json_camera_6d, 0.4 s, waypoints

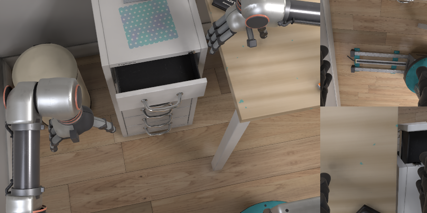R 211 -186 1112, 1 37 93, -98 18 -6, 126, tips 0 -75 145, 23 74 147, 0 74 147, -23 74 147. L -195 68 1013, 1 37 93, 98 -18 6, 126, tips 0 74 145, 23 -73 147, 0 -73 147, -23 -73 147. Camera 1396, -1 -37 -93
{"right": {"position": [0.211, -0.186, 1.112], "rotation": [0.188, 0.912, -0.364, -0.982, 0.177, -0.064], "gripper": 0.126, "thumb": [0.000, -0.075, 0.145], "index": [0.023, 0.074, 0.147], "middle": [0.000, 0.074, 0.147], "ring": [-0.023, 0.074, 0.147]}, "left": {"position": [-0.195, 0.068, 1.013], "rotation": [-0.187, -0.912, 0.364, 0.982, -0.176, 0.064], "gripper": 0.126, "thumb": [0.000, 0.074, 0.145], "index": [0.023, -0.073, 0.147], "middle": [0.000, -0.073, 0.147], "ring": [-0.023, -0.073, 0.147]}}

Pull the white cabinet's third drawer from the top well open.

{"right": {"position": [0.211, -0.186, 1.112], "rotation": [0.188, 0.912, -0.364, -0.982, 0.177, -0.064], "gripper": 0.126, "thumb": [0.000, -0.075, 0.145], "index": [0.023, 0.074, 0.147], "middle": [0.000, 0.074, 0.147], "ring": [-0.023, 0.074, 0.147]}, "left": {"position": [-0.185, 0.105, 1.040], "rotation": [-0.203, -0.922, 0.330, 0.977, -0.214, 0.003], "gripper": 0.096, "thumb": [0.000, 0.059, 0.145], "index": [0.023, -0.053, 0.147], "middle": [0.000, -0.053, 0.147], "ring": [-0.023, -0.053, 0.147]}}
